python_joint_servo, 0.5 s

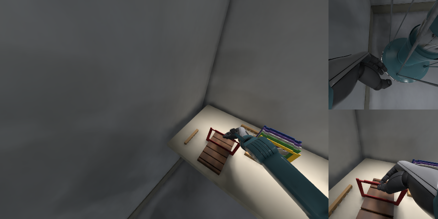R joints 24 37 -32 102 10 -57 92, 565 -246 904, 39 45 -80, 77 -64 1, 0, tips 15 41 125, 16 55 125, 6 44 71. L joints -38 31 -19 90 40 -34 6, -1 238 612, -60 -28 -75, -80 14 58, 26, tips 15 -26 125, 22 -67 125, 4 -67 125. Torso joints 360. Base. Camera 134 12 1424, 75 11 -66, 14 -99 0
right.servo_j([0.426, 0.652, -0.552, 1.785, 0.181, -1.000, 1.609])
right.gripper.move(0.000)
right.move_thumb(0.015, 0.041, 0.125)
right.move_index(0.016, 0.055, 0.125)
right.move_middle(0.006, 0.044, 0.071)
left.servo_j([-0.668, 0.534, -0.339, 1.564, 0.703, -0.597, 0.111])
left.gripper.move(0.026)
left.move_thumb(0.015, -0.026, 0.125)
left.move_index(0.022, -0.067, 0.125)
left.move_middle(0.004, -0.067, 0.125)
torso.move(0.360)
base.move(0.000, 0.000, 0.000)

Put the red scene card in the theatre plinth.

right.servo_j([0.437, 0.786, -0.492, 1.885, 0.320, -1.060, 1.584])
right.move_thumb(0.016, 0.049, 0.122)
right.move_index(0.017, 0.047, 0.123)
right.move_middle(0.006, 0.044, 0.065)
left.servo_j([-0.670, 0.534, -0.337, 1.567, 0.702, -0.598, 0.112])
left.move_index(0.022, -0.067, 0.126)
